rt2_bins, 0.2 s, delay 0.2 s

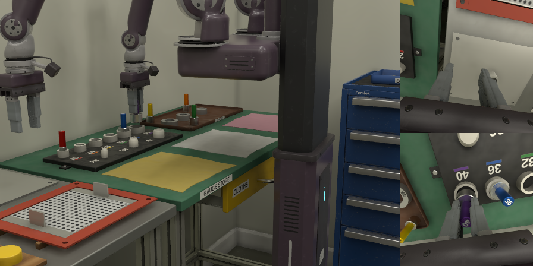R 439 -126 928, 1 -1 -100, 11 99 0, 18. L 409 411 990, -1 -1 -100, 11 99 -1, 44. Base. Camera -466 1356 1262, 40 -88 -23, -91 -41 -1

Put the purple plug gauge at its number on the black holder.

0 128 129 128 128 128 128 255 128 128 128 128 128 128 135 128 128 128
